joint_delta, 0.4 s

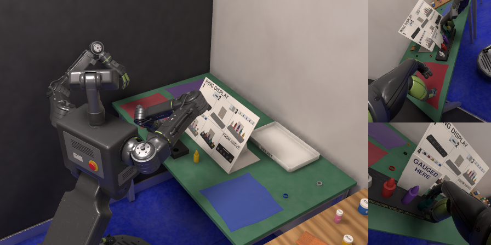R joints 106 4 -117 114 -117 96 -37, 430 -24 74, 16 -7 -98, 85 -50 18, 29, tips 15 25 124, 24 69 126, 6 70 125, -10 41 60, -21 40 55. L joints 63 56 -29 84 97 -99 -42, 484 341 207, -2 0 -100, -39 92 0, 36, tips 14 -22 124, 21 -72 125, 4 -73 125, -10 -38 59, -21 -38 54. Torso joints 358. Base. Camera -847 -1016 1347, 66 47 -59, 58 -81 1

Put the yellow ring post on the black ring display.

R523504524512527513491501t500499500i500501500m500500500r500499504l500500502 L500500500500500500500499t500501500i500500500m500500500r500500500l500500500 B500500500
